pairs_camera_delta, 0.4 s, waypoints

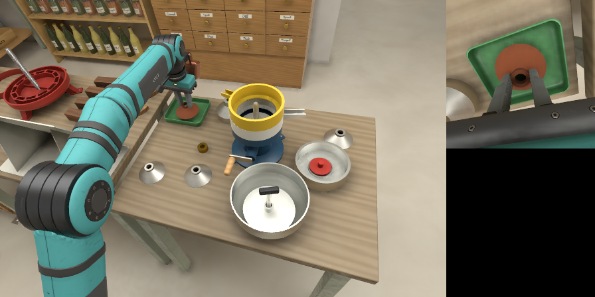R -140 -168 1014, 12 62 77, -91 -24 33, 28. Camera 721, -12 -62 -78

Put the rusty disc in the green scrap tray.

position x=+1 y=+7 z=+9 rotation rx=+0.3 ry=+0.1 rz=-0.1 grip=-28
